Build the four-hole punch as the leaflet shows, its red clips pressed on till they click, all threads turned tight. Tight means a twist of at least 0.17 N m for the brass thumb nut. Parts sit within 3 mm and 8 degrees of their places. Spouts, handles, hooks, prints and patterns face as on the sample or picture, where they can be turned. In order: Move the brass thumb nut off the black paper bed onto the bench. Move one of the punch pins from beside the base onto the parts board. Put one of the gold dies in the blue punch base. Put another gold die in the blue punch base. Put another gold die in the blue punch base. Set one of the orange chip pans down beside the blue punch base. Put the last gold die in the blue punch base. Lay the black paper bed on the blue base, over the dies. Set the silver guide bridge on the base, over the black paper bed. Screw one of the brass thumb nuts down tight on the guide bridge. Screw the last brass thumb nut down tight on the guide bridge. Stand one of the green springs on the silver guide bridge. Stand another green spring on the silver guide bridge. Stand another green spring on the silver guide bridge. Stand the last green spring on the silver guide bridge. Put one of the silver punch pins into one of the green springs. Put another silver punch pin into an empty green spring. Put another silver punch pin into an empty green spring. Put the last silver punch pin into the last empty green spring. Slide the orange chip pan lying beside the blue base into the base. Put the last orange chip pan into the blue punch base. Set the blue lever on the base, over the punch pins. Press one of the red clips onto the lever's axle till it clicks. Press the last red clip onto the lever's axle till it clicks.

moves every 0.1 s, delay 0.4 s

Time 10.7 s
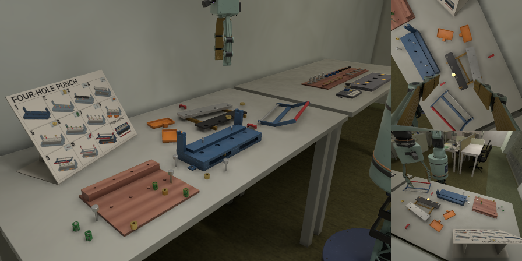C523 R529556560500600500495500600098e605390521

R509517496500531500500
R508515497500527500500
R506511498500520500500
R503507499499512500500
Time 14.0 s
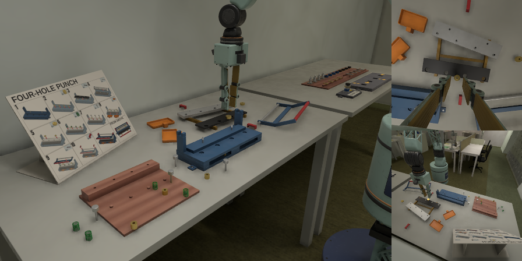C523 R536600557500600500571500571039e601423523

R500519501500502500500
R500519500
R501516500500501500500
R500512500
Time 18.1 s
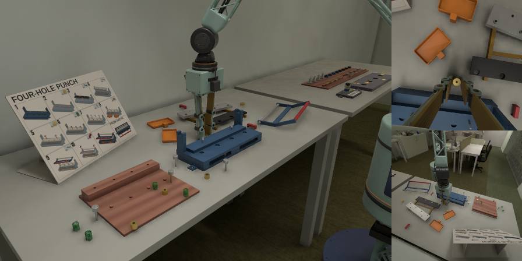C523 R509617521500600500571500571033e577438505

R500486498
R502479490
R504470480500500500497
R508469464
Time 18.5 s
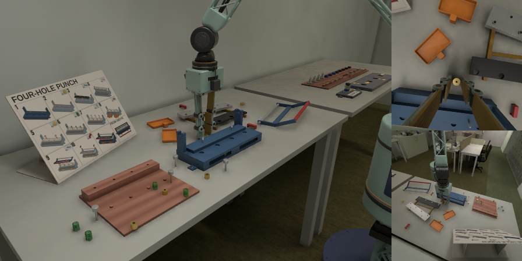C523 R509615521500600500571500571033e579436504

R512475452
R513482443
R514484441
R513488440
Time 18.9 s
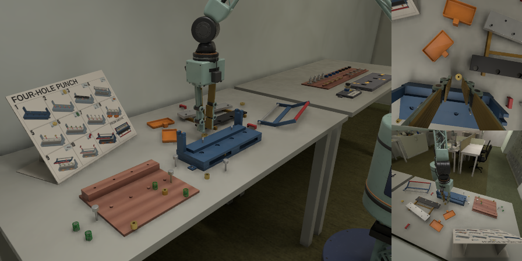C523 R510604515500600500571500571033e586428498

R514488441
R514490440
R514493441
R512505448
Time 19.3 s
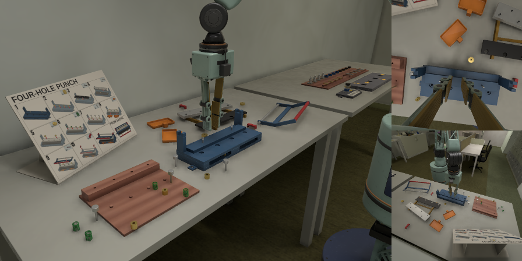C523 R515597491499600501571500571030e593421483

R509517458
R506524474498500499500
R503523488
R501518497
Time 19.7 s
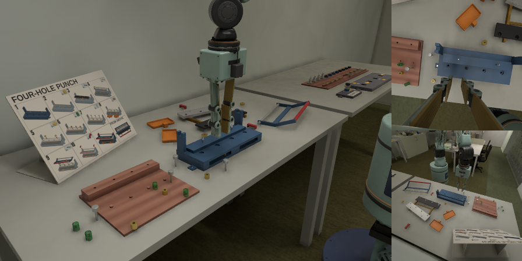C523 R521593467499600501571499571030e597418469

R500513499
R500507500
hold
hold
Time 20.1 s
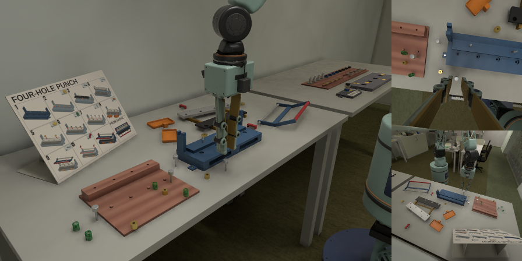C523 R523603457500600501571499571030e592423465

R500502500500501500500
R501506500500502500500
R500510500500502500500
R500512500
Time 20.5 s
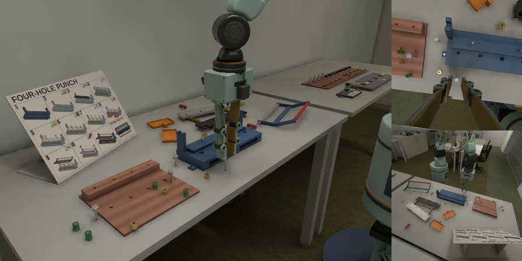C523 R523604457500600500571500571030e591423465

R500511500
R501508500500500500481
R500504500500499500500
R500501500500498500500
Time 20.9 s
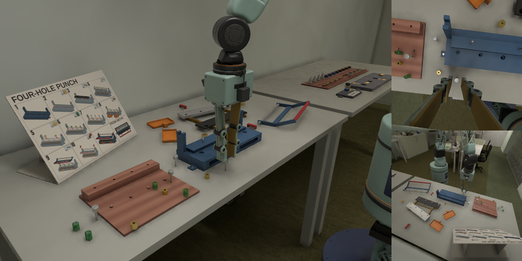C523 R523607457500600500572500569030e588425465

R500500500500498501500
hold
R500500500
hold
